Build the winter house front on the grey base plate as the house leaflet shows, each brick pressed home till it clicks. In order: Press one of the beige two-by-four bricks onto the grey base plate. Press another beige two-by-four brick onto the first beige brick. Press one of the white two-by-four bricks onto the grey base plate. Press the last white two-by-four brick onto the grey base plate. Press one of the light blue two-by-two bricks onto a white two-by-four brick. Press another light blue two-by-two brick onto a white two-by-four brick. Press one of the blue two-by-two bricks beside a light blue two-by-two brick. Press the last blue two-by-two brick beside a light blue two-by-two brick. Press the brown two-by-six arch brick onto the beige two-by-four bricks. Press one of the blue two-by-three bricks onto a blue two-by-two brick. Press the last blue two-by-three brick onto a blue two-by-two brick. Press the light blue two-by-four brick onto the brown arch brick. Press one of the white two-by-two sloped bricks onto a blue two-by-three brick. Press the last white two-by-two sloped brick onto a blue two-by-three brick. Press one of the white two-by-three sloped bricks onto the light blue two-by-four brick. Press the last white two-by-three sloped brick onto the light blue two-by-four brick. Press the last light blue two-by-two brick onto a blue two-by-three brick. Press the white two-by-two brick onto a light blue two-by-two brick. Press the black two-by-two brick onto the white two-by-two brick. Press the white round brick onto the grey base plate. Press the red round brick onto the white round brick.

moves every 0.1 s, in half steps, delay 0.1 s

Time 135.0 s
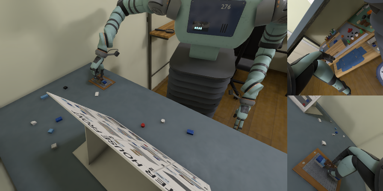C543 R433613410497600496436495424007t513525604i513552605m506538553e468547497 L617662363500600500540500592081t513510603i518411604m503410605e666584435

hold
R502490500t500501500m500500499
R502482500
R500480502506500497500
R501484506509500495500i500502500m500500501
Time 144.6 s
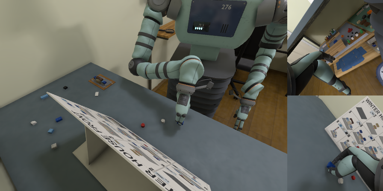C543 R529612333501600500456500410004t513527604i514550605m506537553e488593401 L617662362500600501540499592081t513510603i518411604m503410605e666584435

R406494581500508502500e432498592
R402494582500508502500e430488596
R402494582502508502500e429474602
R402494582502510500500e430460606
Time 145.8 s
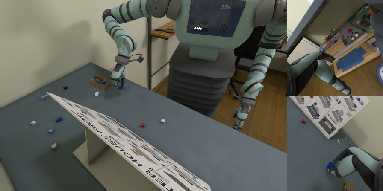C543 R464609385501600500439500420004t513527604i514550605m506537553e451554470 L617662363500600500540500592081t513510603i518411604m503410605e666584435

R426494565500506500500
R435496557502506500500
R444498548
R453504539500504502500
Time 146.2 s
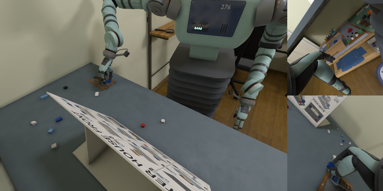C543 R447609398501600500437501423004t513527604i514550605m506537553e454533482 L617662363500600500540500592081t513510603i518411604m503410605e666584435

R464510531
R479516521
R491516509
R498512502
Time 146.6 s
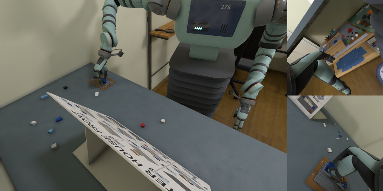C543 R440612404500600500436500423004t513527604i514550605m506537553e457532487 L617662363500600500540500592081t513510603i518411604m503410605e666584435

R502508500
hold
hold
hold
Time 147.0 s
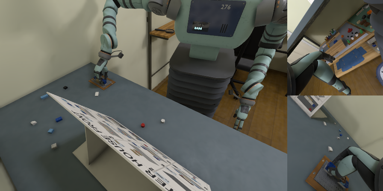C543 R440613404500600500436500423004t513527604i514550605m506537553e457534487 L617662363500600500540500592081t513510603i518411604m503410605e666584435

hold
hold
R494500501500502500500
R490500503
Rt502513496
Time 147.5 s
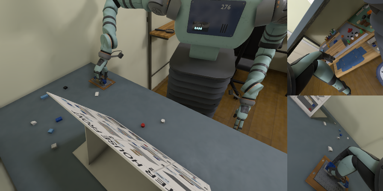C543 R440613404500600500435500424004t513527604i514550605m506537553e457534487 L617662363500600500540500592081t513510603i518411604m503410605e666584435

hold
hold
R500498502
R503498506
R505500505
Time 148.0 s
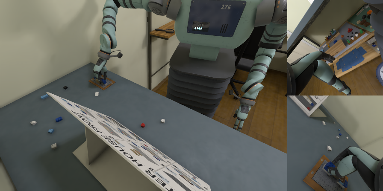C543 R439613405500600500435500424004t514527604i514550605m506537553e457533487 L617662363500600500540500592081t513510603i518411604m503410605e666584435

R507500505
R507498505
R505498503
hold
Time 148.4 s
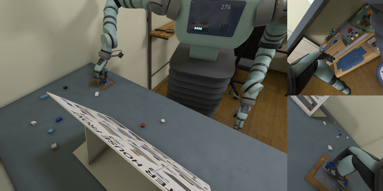C543 R440613405500600500435500424003t514528604i514551605m506537553e458534488 L617662363500600500540499592081t513510603i518411604m503410605e666584435

hold
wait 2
R502498498t503520492i504476489m500500501
R499500496t504531484i507466480
R499504496t505534481i508465477
